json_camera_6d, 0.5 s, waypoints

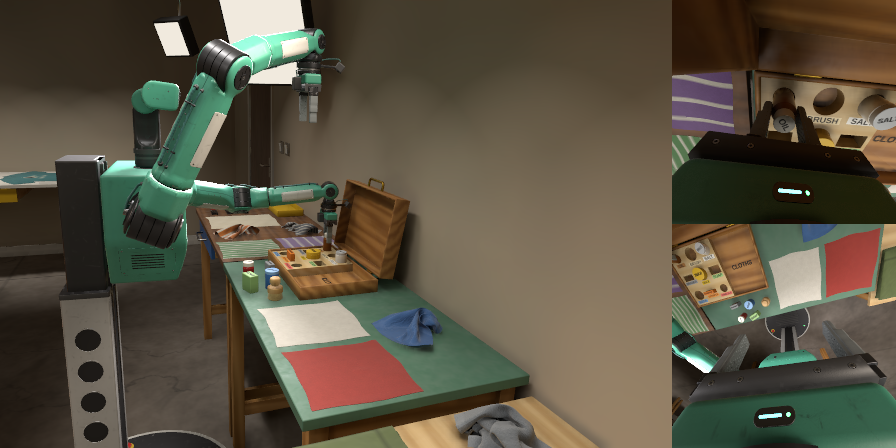R -82 -308 1446, -3 97 23, 29 23 -93, 110. L -36 64 2111, -4 97 23, 28 23 -93, 35. Base. Camera 648, 3 -97 -24
{"right": {"position": [-0.082, -0.308, 1.446], "rotation": [0.957, -0.036, 0.288, 0.288, 0.233, -0.929], "gripper": 0.110}, "left": {"position": [-0.036, 0.064, 2.111], "rotation": [0.958, -0.026, 0.286, 0.284, 0.232, -0.930], "gripper": 0.035}, "base": [0.000, 0.000, 0.000]}

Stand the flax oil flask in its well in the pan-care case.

{"right": {"position": [-0.082, -0.309, 1.446], "rotation": [0.957, -0.035, 0.288, 0.288, 0.233, -0.929], "gripper": 0.110}, "left": {"position": [-0.037, 0.077, 2.114], "rotation": [0.958, -0.026, 0.286, 0.284, 0.232, -0.930], "gripper": 0.030}, "base": [0.000, 0.000, 0.000]}
